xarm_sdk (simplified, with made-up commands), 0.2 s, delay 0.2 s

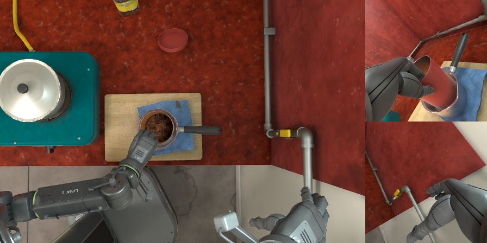R 514 54 1197, 0 0 -100, 100 0 0, 81, tips 13 -10 103, 18 89 104, 3 90 105, -11 90 102, -24 88 86. L 344 249 782, 19 14 -97, -81 -54 -24, 0, tips 13 -34 105, 17 -45 106, 4 -45 105, -10 -47 102, -23 -58 92. Camera 424 236 1700, 3 3 -100, 88 -47 1
right.set_servo_cartesian([513.7, 54.4, 1197.0, -179.9, 0.1, 90.0])
right.set_gripper_position(850)
right.move_thumb(12.5, -10.3, 103.3)
right.move_index(17.8, 89.0, 104.3)
right.move_middle(3.3, 89.6, 105.3)
right.move_ring(-10.6, 89.9, 102.2)
right.move_little(-23.7, 87.8, 85.8)
left.set_servo_cartesian([344.4, 249.4, 782.0, -166.2, 0.5, -56.1])
left.set_gripper_position(0)
left.move_thumb(13.0, -34.2, 105.2)
left.move_index(17.1, -45.3, 106.2)
left.move_middle(3.6, -44.6, 104.6)
left.move_ring(-10.1, -47.2, 101.9)
left.move_little(-22.7, -58.1, 91.9)

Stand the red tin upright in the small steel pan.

right.set_servo_cartesian([513.6, 54.5, 1196.9, -179.9, 0.0, 90.0])
left.set_servo_cartesian([343.9, 249.4, 759.7, -166.0, 0.5, -56.1])
left.move_thumb(16.2, -68.1, 86.2)
left.move_index(16.1, -26.4, 97.4)
left.move_middle(3.8, -40.4, 102.4)
left.move_ring(-10.2, -42.8, 100.1)
left.move_little(-22.5, -58.2, 91.8)
